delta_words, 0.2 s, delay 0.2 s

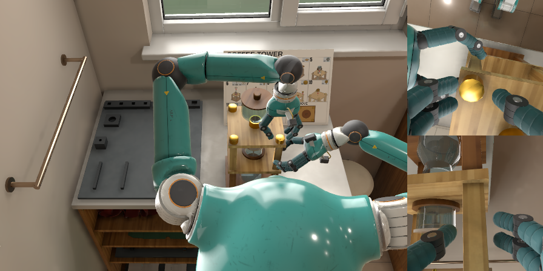R 200 959 783, -84 53 8, -9 1 -100, 36, tips 0 -27 145, 12 26 147, -12 26 147. L 190 853 784, 2 100 0, -99 2 -13, 34, tips 0 26 145, 12 -25 146, -12 -25 146. Base. Camera 1971, -3 74 68, 100 4 0

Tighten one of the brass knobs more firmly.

R right 0 open 1t500500500i500501500m500501500 L right 2 down 5 away 2 cw 5 tipleft 1 open 1t500500500i500500500m500500500
